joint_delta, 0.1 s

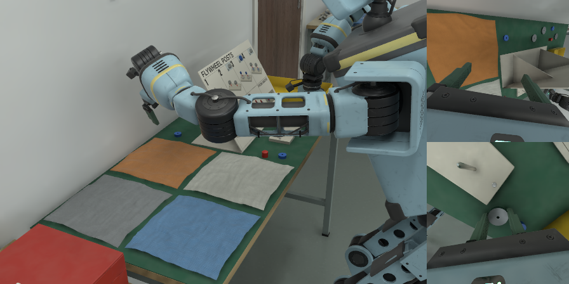R joints -25 125 19 130 82 -47 13, 362 -330 12, 0 0 -100, 78 -63 0, 40. L joints 111 24 -68 57 -83 81 -164, 677 128 186, 11 -52 -85, -29 -83 47, 110. Torso joints 399. Base. Camera -61 1188 721, 43 -78 -46, -88 -47 -4

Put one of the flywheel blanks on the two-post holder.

R502499499501495499506494 L500499500498500500499500
